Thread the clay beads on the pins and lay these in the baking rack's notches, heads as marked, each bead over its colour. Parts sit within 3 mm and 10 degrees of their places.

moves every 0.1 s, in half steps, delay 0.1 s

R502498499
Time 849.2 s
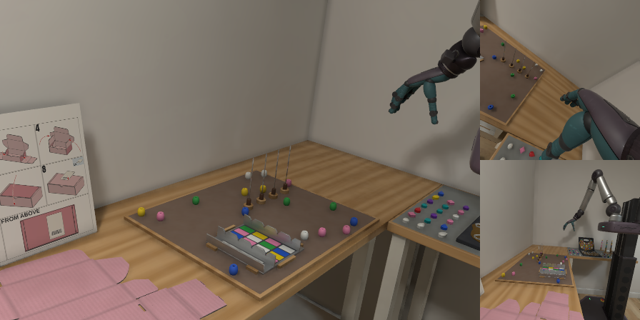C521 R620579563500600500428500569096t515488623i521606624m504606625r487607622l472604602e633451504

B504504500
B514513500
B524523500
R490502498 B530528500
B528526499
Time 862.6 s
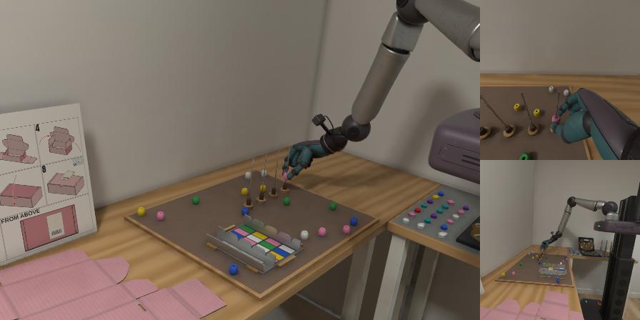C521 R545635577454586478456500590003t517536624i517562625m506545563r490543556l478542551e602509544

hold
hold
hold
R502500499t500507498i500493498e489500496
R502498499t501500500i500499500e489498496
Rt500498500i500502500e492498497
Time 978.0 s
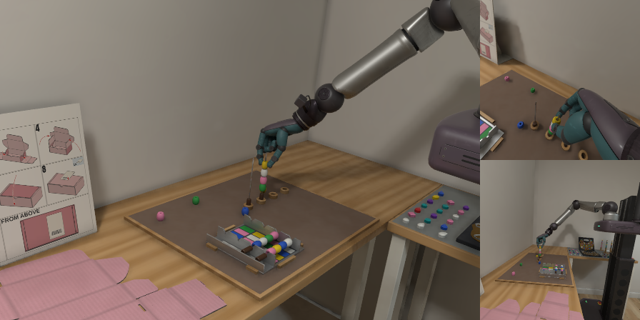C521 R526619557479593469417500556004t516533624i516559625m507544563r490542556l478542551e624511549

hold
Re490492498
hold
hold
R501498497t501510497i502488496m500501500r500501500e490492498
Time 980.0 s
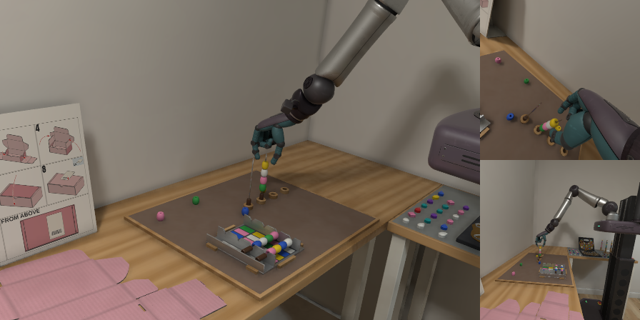C521 R525616556500600500417500555021t515522624i515572626m506543574r490540565l478540558e592487531

R494494492544500472500l500499501
R496498491544500472500
R496498491544500472500
R496502491544500472500e388538353
R495504489543500470500e400550354
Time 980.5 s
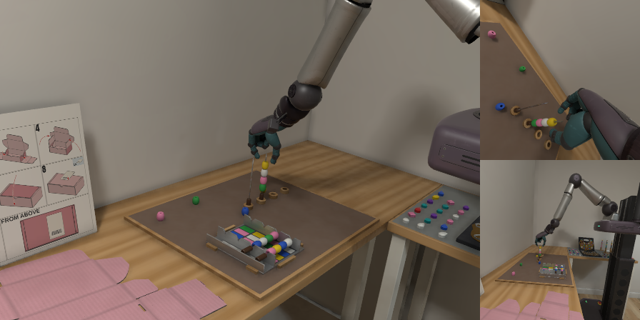C521 R525615556519594528417500556021t515522624i515572626m506543574r490540566l479539560e565484505

R497508488543500470500e413562359
R498514490542500472500e424576370
R498524490542500472500e437586388
R497538493542500472500e446602408
R498550495541500473500
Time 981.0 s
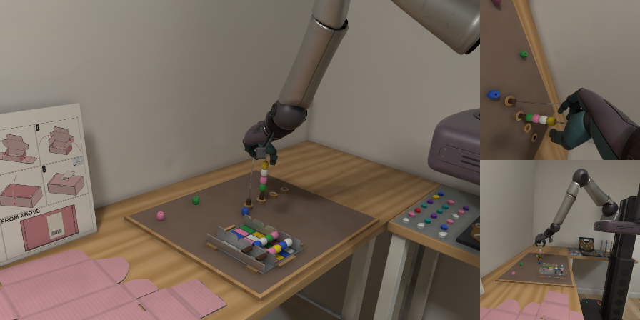C521 R524616555535577553417500556021t515522624i515572626m506543574r490540566l479539560e549495479

R500550496533500476500
R501542497523500483500
R504528498
R504514498507500497500
hold
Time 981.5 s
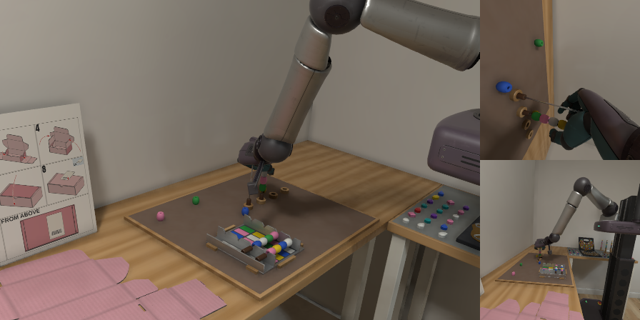C521 R524624555545558567417500556021t515522624i515572626m506543574r490540566l479539560e542512471

hold
hold
hold
R504502505t500504500i500494500
R508504508
Rt500504500i500494500
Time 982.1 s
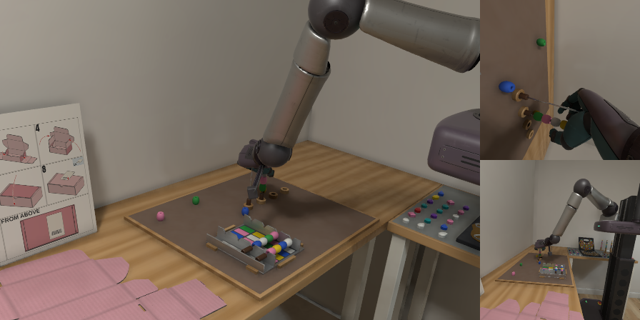C521 R524625555545557568417500556020t515523624i515571626m506543574r490540566l479539560e542514470

Rt499504500i500494500
R503498503i500494500
Rt500503500i501493499
Rt500504500i501493499
Ri500494500
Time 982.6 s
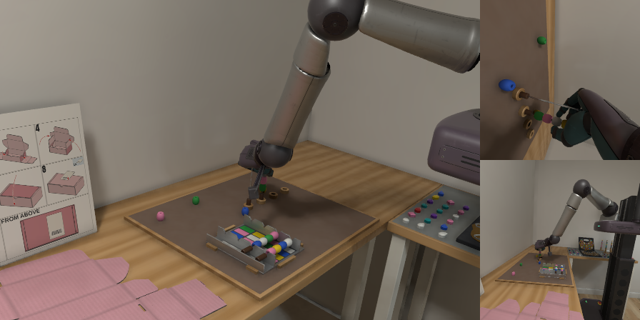C521 R525625556545557568417500556009t515528624i515561626m506543574r490540566l479539560e542514471

Rt500501500i500499500
Rt501507498i501494497m500500499r500500498l500501499
Rt501512496i502489495m500500497r500500497l501500497
R505498502t501514496i502487495
Rt501514496m500500497r500500497l501501497
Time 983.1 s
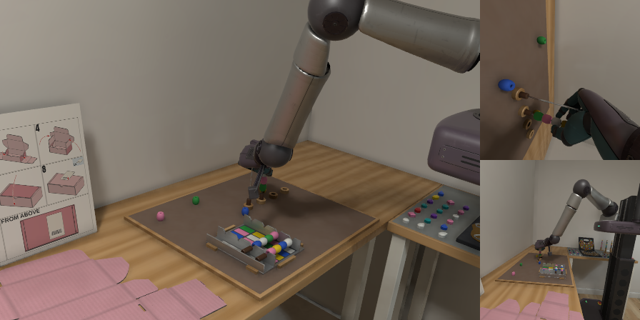C521 R525625556545557568417500556006t515530624i516558625m506544573r490540565l478539559e542514471

Rm500500497r500500497l501501497
Rm500500497
Rm500500497r500500497l500500498
hold
Rm500500497r500501497l500500498
R502498499
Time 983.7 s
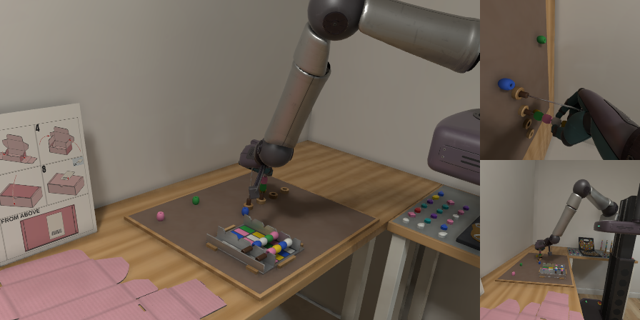C521 R525625556545557568417500556005t515531624i516558625m506544567r490540559l479540554e542514471

R502496499
R502484499498500501500m500500497r500501498l500501498
R503466497496500502500
R506446489488500508500
R507432477478502514500m500501499r499501499l500501499
R508426468468502521500
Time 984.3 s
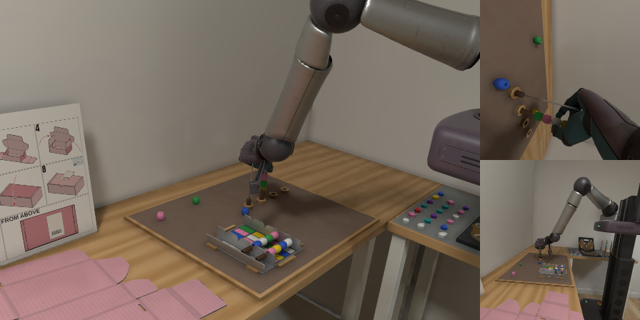C521 R525622555545559567417500555005t515531624i516558625m507544563r490542556l478541551e543510471

R512434462463504525500
R512444458459504527500
R510456454458504529500
R507464451457506530500
R505474447457506530500
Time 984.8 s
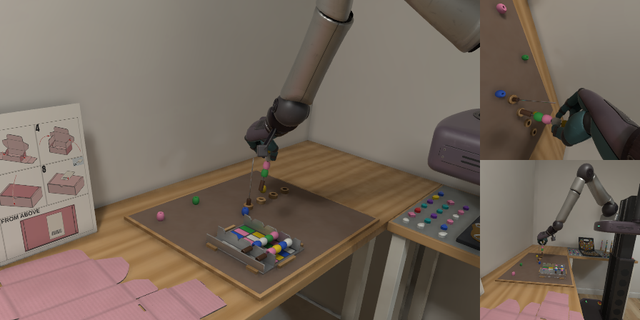C521 R526610547534580550418500557006t514531624i516558625m507545563r490542556l478542550e551488475

R503482444458506529500
R502488440458504529500
R498496437459504531500
R496504436457504532500
R496514436457504532500
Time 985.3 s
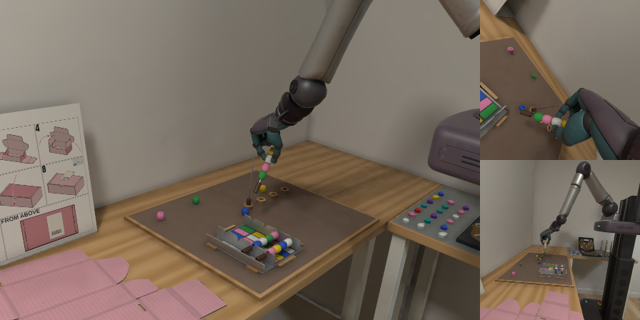C521 R525608535518596524420500560006t514531624i516558625m507545563r490542556l478542550e564475490

R495522439459504531500
R495530441460504533500
R494538443458504534500
R497548444458504534500t503514496r500501500
R497554449458504534500
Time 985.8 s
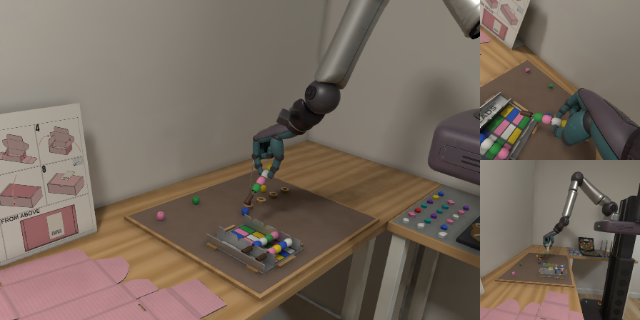C521 R523613522497600496422500562006t514531624i516558625m507545563r490542556l478542550e577478513

R498562451458504534500
R497568453459506536500
R498574455461506535500
R498578457463504534500
R499572463469504529500
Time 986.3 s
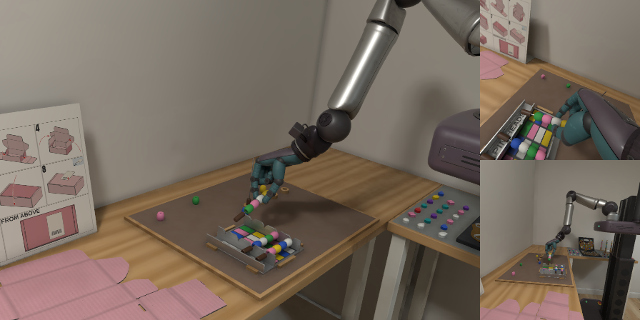C521 R521625511475592470423500564006t515531624i516558625m507545563r490543556l478542550e592503539

R500562471478502521500
R503544481488502512500
R502526490
R502512495
R501504497498500501500
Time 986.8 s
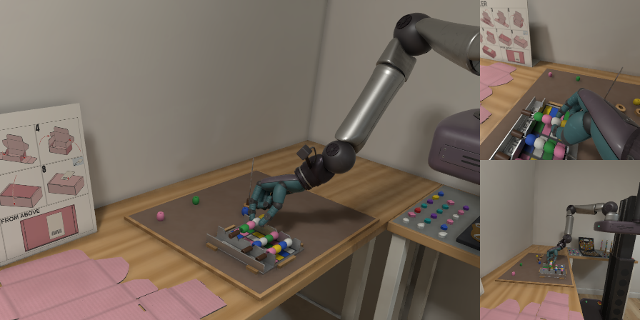C521 R520636505463582457424500565006t515531624i516558625m507545563r490543556l478542550e605528547

hold
hold
hold
R503504501495498504500
R502508504492498508500
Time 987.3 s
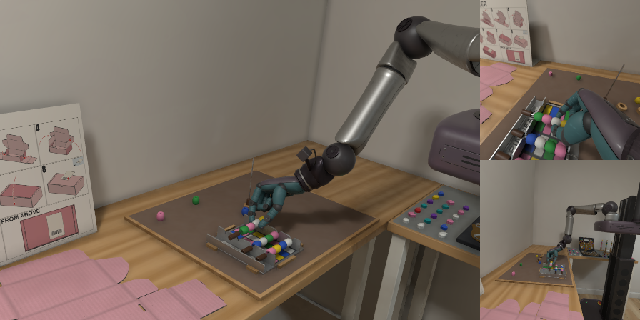C521 R520637505462582457424500565006t515531624i516558625m507545563r490543556l478542550e606529547

R502510504
R503510501495498504500
R502516499
R502522499498500501500
R502522499
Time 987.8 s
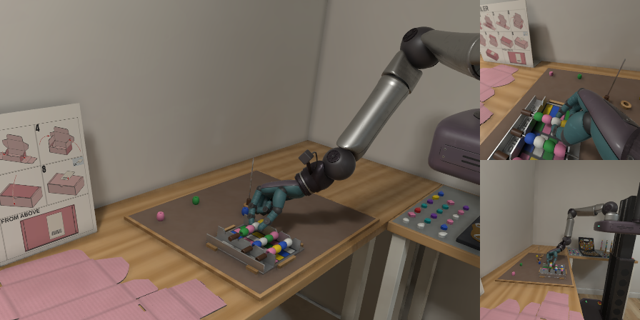C521 R520639506460579453424500564006t515531624i516558625m507545563r490543556l478542550e611535548

R502520499
hold
hold
hold
hold
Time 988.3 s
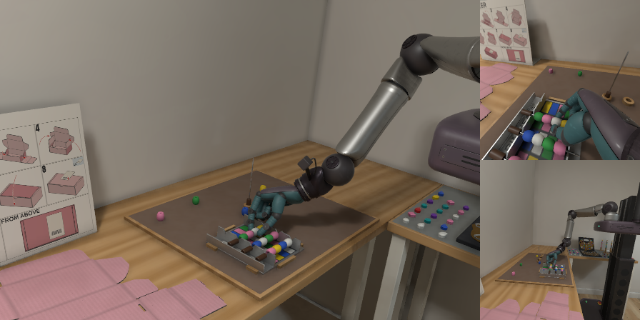C521 R520642505460579453424500565006t515531624i516558625m507545563r490543556l478542550e611538548

R502498499t501510497i501491497
R502496499t500504499i500497499
Rt500499500i500501500
R502496499t500497500i500503500
R502492499t500496500i499504500
R502484499
R501472497505502498500t500499500i499505500m500500502r500499502l500499501
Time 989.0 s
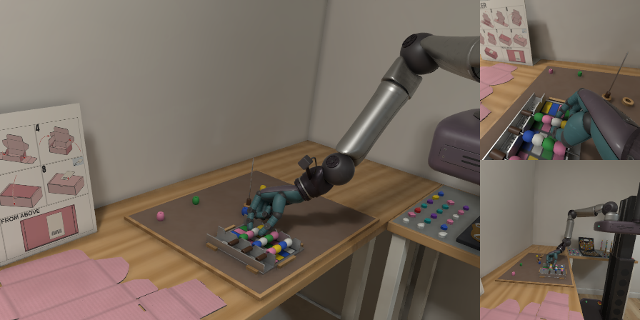C521 R520642506460579453424500565011t515527624i515561625m507545563r490543556l478542550e611538548

R501462497508502494500i500504500m500498506r500498506l501498505
R501462497508502494500m500499504r500499505l500498504
R501468497m500499507r500499503l501499506
R501480497503500497500i500501500r500498504
Rm500500505l501500504
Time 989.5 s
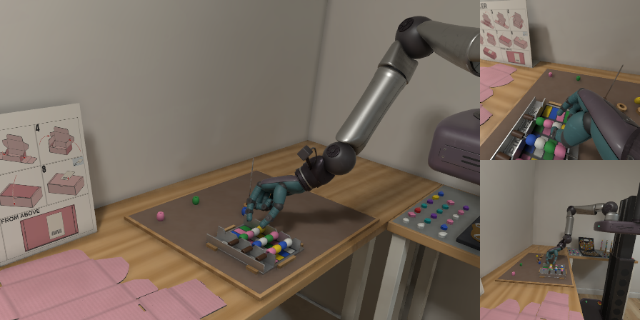C521 R520636505462582457425500566013t515527624i515566625m507543569r490541561l478539556e606529548

Rl500500502
Rm500500502r500500502
Rl500500501
Rr500501501
Rr500501501
hold
hold
R499498498
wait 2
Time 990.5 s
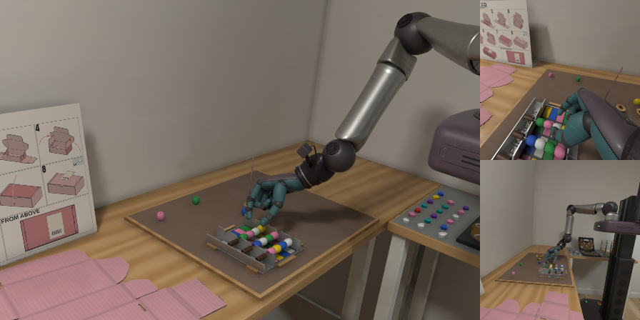C521 R520635505463582457424500565014t515527624i515567625m507543574r490540566l478539560e605527547

hold
hold
R507498510500498500500t500494500i500506500
R511498526502494499500
R520496555504486498500
R530496581507478497500
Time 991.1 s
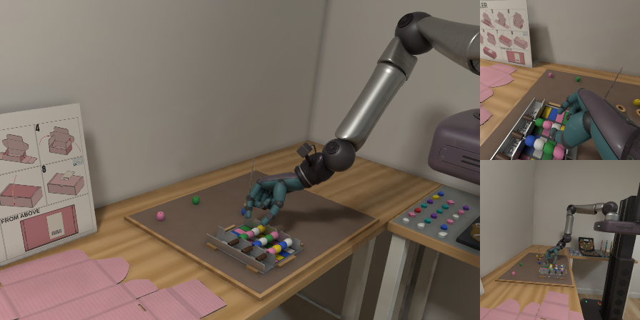C521 R521635507463582457424500565020t515523624i515571625m507543574r490540566l478539560e606526548

R539496607508472494500
R545496626510466493500
R546500637512464492500
R543504645514462492500e634590495
R530506651515462493500e595606486
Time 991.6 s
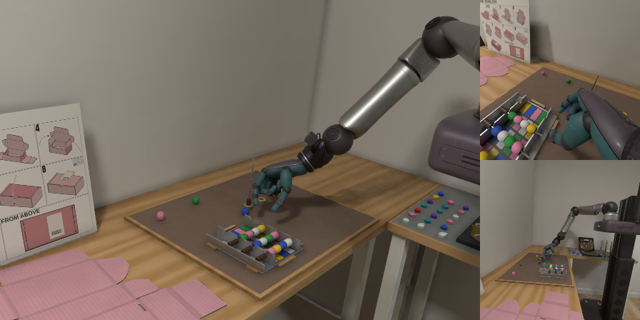C521 R527634526474586455413499549022t515521624i515573625m507543574r490540566l478539560e626529550

R515508651513462494500e549602482
R501512649513462494500e499594483
R492514644511460495500e451584484
R486516631512462497500
R487516618510466498500
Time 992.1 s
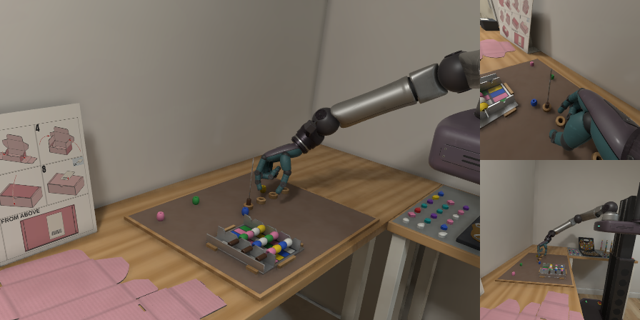C521 R530636556489591459403500524022t515521624i515573625m507543574r490540566l478539560e635548548

R490512590508474499500
R493508562506482499500
R496504535
hold
hold
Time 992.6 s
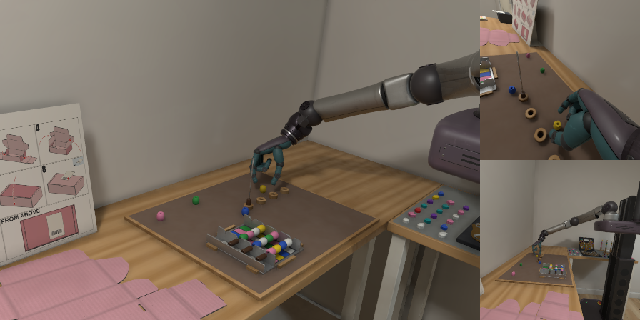C521 R527639574497593462400500507022t515521624i515573625m507543574r490540566l478539560e620555545

hold
hold
hold
R501512497t500505500i499496500
R501524497
R501532497i500496500
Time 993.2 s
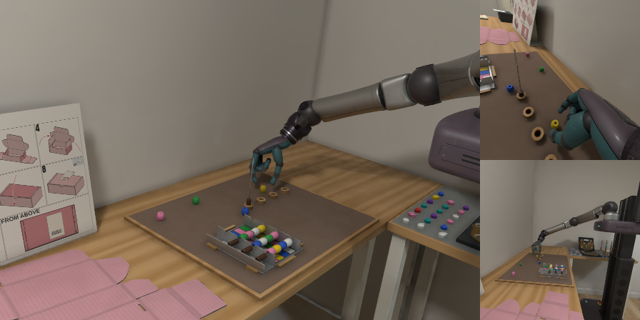C521 R527640575497593463400500507020t515523624i515571625m507543574r490540566l478539560e619556545

R499528498t500504500i500495500
Ri500495500
Rt500503500i500495500
R501502497t500503500i500495500
Rt500504500i501495500
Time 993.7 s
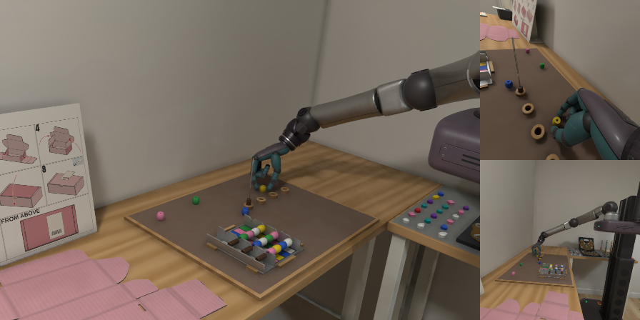C521 R527644575497593463400500507011t515528624i515565625m507543574r490540566l478539560e616559544

Ri501495500
Rt500504500i501495500
Rt500502499i500497499
R501496497t501508498i501492497m500500498r500500498l501500498
R501492497t501514496i502486495m500500497r500500497
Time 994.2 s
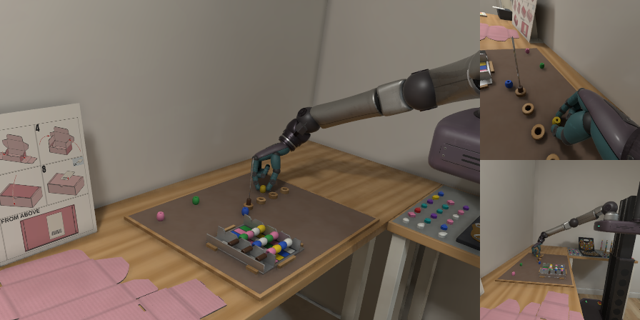C521 R527645575497593463400500507007t515530624i516561626m507543574r490540566l478539560e616559544

R500474496500502500500t501515495i502486495l501500497
R499452492500508500500t501516495i502486495m500500497r500500497
R494418481500518500500m500500497r500500497l501500498
R491392469500528500500m500500497l500500498
R489374455500538500500m500500497r500500497l500500498
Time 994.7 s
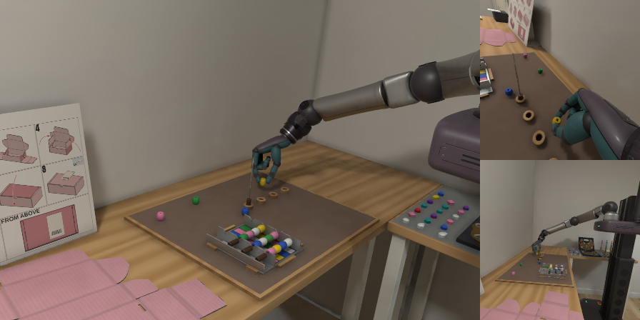C521 R526636574496593463401500512004t515532624i516559625m507544569r490540562l479540556e621554546

R486366445500546500500
R485366437500552500500m500500497r500501497l500501498
R483374427498552501500
R479390418498552501500t502514496m500500497r500501498l500501498
R475412408498550501500
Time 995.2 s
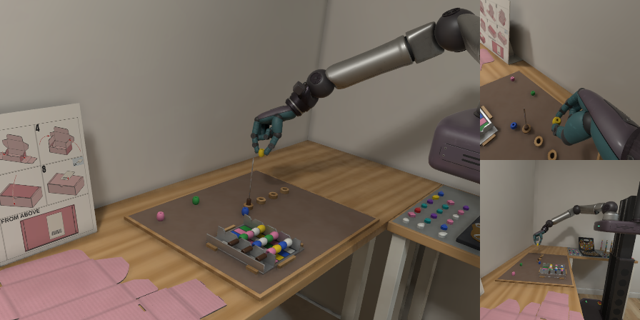C521 R522611563485593467410500543004t515533624i516559625m507544565r490541558l479541553e630523550

R473448409498548501500
R475482419499544503500m500501499r499501499l500501499
R484506444499534503500
R491520469501522502500
R499518487r500501499l500500499
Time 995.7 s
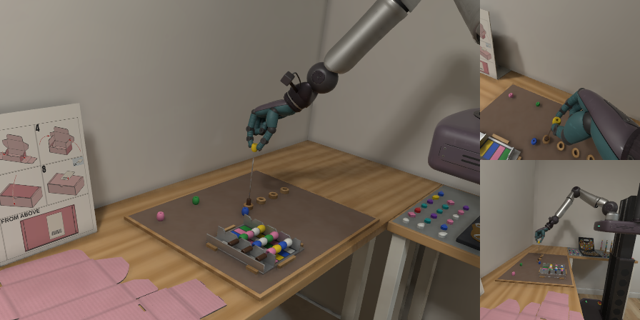C521 R517605548475593472426500567004t515533624i516559625m507545563r490542557l478542552e605487537

hold
R501504497
hold
hold
hold
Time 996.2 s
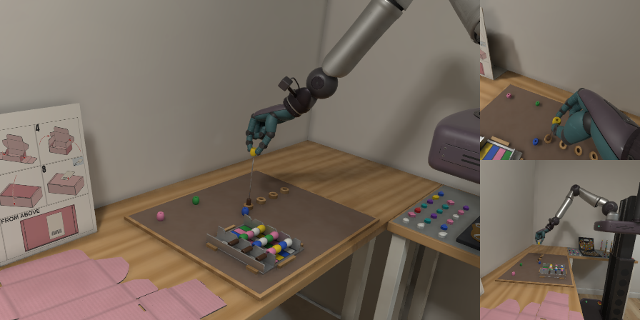C521 R517607547474593473428500569004t515533624i516559625m507545563r490542556l478542551e599486534

R504500498
R504504498
R504508498
R504512498
R502514499
R502520499
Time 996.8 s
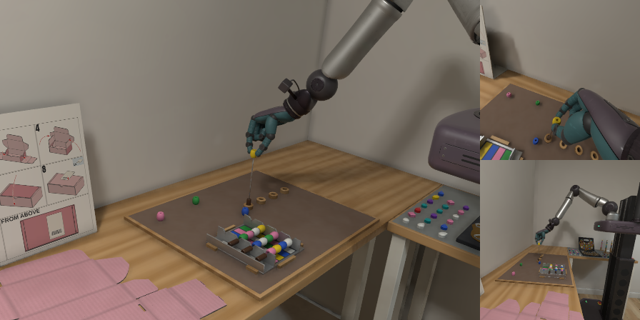C521 R517608547474593473428500569004t515533624i516559625m507545563r490542556l478542551e598486534

R502534499
R504552498
R504574498
R504592498
R504602498
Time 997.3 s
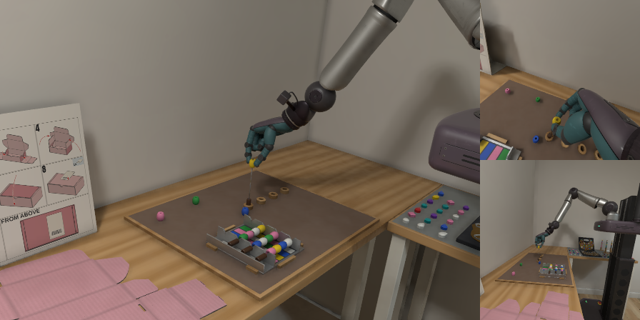C521 R517617547474593473428500569004t516533624i516559625m507545563r490542556l478542551e596492536

R503602497
R503590497
R503572497
R504546498
hold
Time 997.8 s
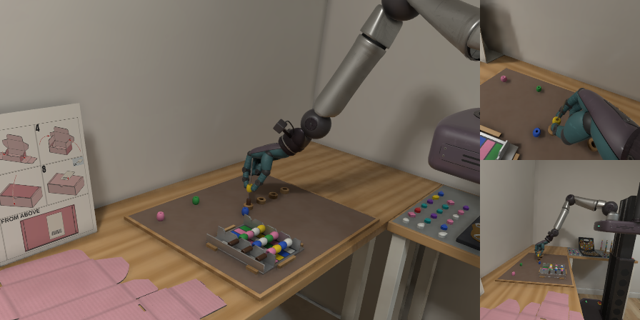C521 R517633547474593473428500569004t516533624i516559625m507545563r490542556l478542551e592507540

hold
hold
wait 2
R501500497t500507498i501493498
R501498497t500499500i500499500
Rt500498500i500502500
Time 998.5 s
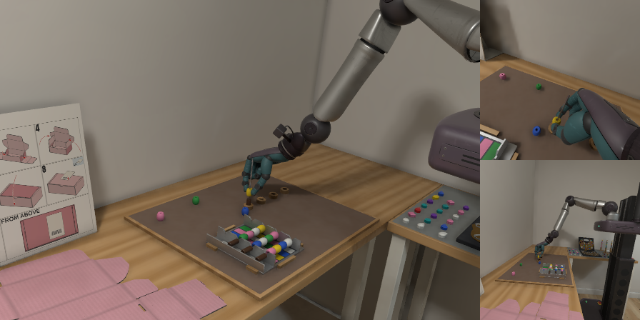C521 R517635547474593473428500569004t516533624i516559625m507545563r490542556l478542551e591510540

R504498498500502500500t500496500i500504500
R506498499500508500500t500490500i500511500m500500502r500499502l500499501
R511496500500518500500t499488500i499513500m500497504r500497503l501497503
R515494500500532500500t499492500i499509500m499498507r500498506l501498505
R518494501500542500500m499499507
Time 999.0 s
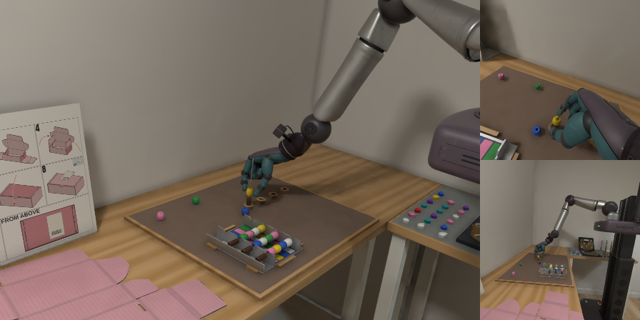C521 R518635547473593474430500572019t516523624i515569625m507544565r490541557l478540552e589509539

R521494502502550499500m499501506r500500503
R521494502502552499500m500501504r500500502l500501503
R522494499502554499500r500500502
R520496496502554499500m500501502r500500502l500500502
R516498493502554499500r500500502l500500501
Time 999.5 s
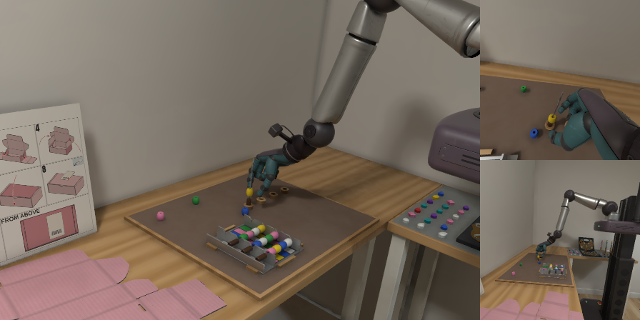C521 R521634547466593483456500590024t515520624i515573625m506543573r490540563l478540557e577503529

R515500489500554500500m500500501r500500502
R514502487500554500500l501500501
R512502482500554500500
R509502481502554499500
R505504476500554500500l500499501
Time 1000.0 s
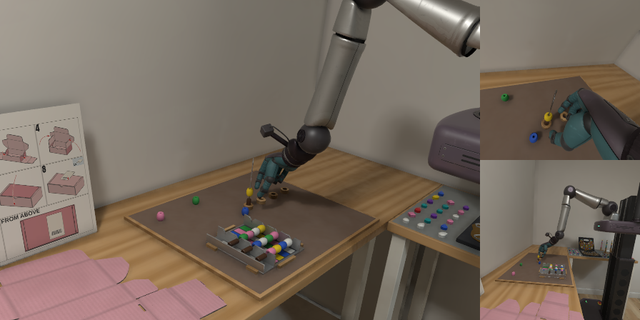C521 R523634546462593497492500600024t515520624i515573625m506543574r490540566l479540559e565502518

R502504475500554500500
R499504474500554500500
R498504475500554500500
R495504474499554498500
R494504476499554498500
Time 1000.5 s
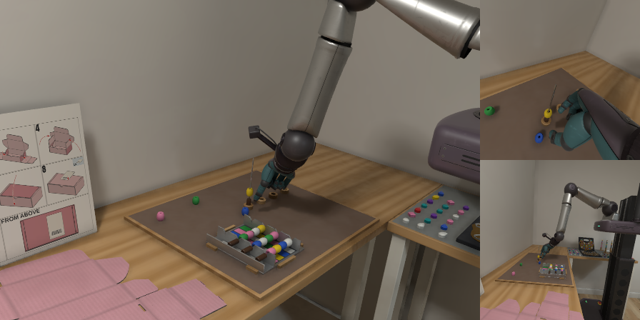C521 R523635542464592511528500596024t515520624i515573625m506543574r490540566l478539560e557503507

R492506477499554498500
R490508478500554500500
R487508480500554500500
R485508481498554501500
R481508482498554501500
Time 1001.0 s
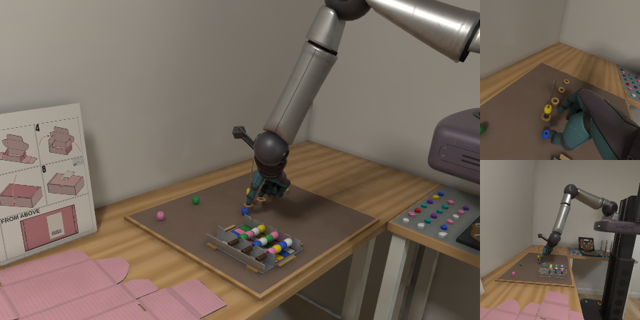C521 R521637538470593523561499580024t515520624i515573625m506543574r490540566l478539560e553508504

R480508485497554499500
R477508488500552500500
R480508489500546500500
R483508492500536500500
R489504496500522500500
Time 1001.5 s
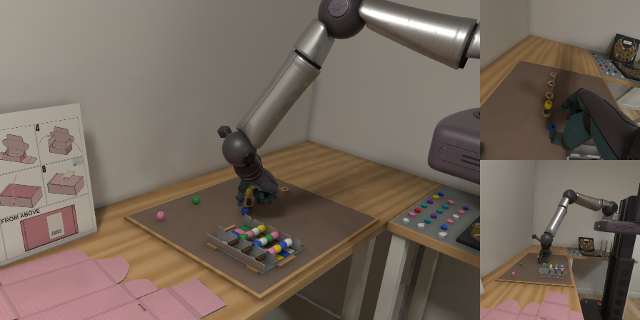C521 R517638536480593532585500553024t515520624i515573625m506543574r490540566l478539560e552518504

hold
R499500498500504500500
hold
hold
hold
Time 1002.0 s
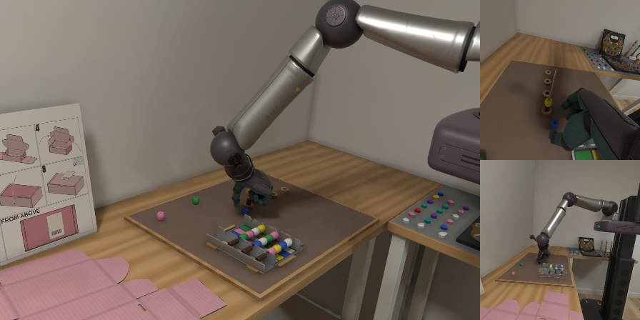C521 R515639535484593534590499544024t515520624i515573625m506543574r490540566l478539560e551522504

hold
hold
R503498503
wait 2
R505512502t500505500i500496500
R505524502
R505530502i500496500
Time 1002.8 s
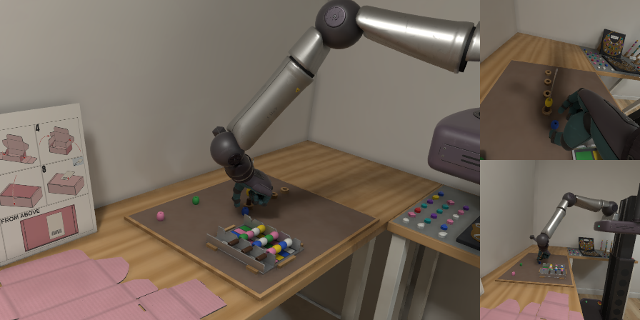C521 R515640535484593534590499544021t515522624i515572625m506543574r490540566l478539560e551522504

R503526501t500504500i500496500
R503518501i500496500
Rt500503500i500496500
Rt500504500i500495500
hold
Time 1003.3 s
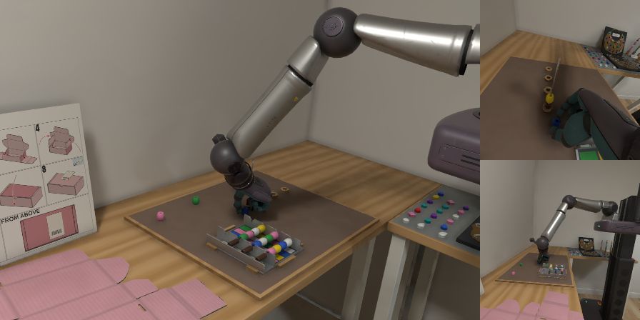C521 R515644536484593534590499544013t515527624i515566625m506543574r490540566l478539560e551526504

Rt500504500i500495500
R502498499t500504500i501495500
Ri501495500
Rt500502499i500497499
Rt501507498i501492497m500500498r500501499l501501498
